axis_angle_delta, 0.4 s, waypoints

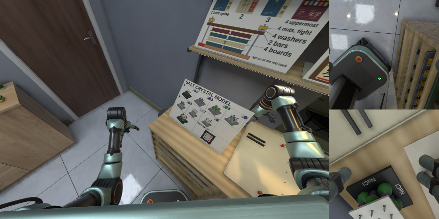R 487 -529 905, 1 -1 -100, -32 95 -1, 84, tips 0 -51 145, 12 51 147, -12 50 147. L 475 213 805, 0 0 -100, 73 -68 0, 126, tips 0 75 145, 12 -74 147, -12 -74 147. Base. Camera 132 -5 1459, 65 -3 -76, -4 -100 0

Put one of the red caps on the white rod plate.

right position: -5.3 -0.2 -0.4; rotation: 0.05 0.03 -1.00 13.9; gripper: 7.4; thumb: 0.0 0.4 0.0; index: 0.0 -0.7 0.0; middle: 0.0 -0.7 0.0
left position: -0.1 0.0 0.0; rotation: 0.81 -0.58 0.01 0.1
base: 0.0 0.0 0.0
